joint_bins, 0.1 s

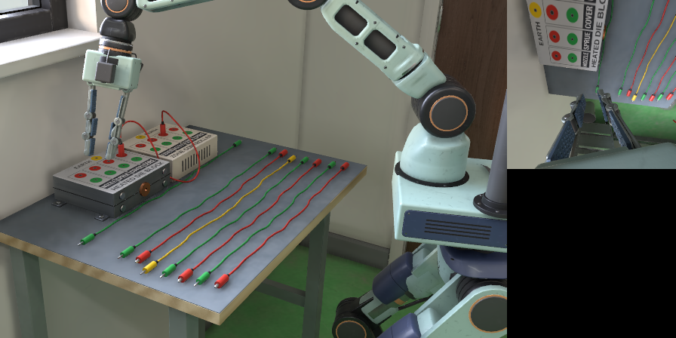R joints -8 46 -1 58 17 68 88, 685 158 168, 11 28 -96, -99 -5 -12, 30. Torso joints 288. Base. Camera 200 1249 640, 15 -90 -40, -98 -18 3

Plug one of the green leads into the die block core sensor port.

131 129 132 136 138 119 128 57 128 128 128 128
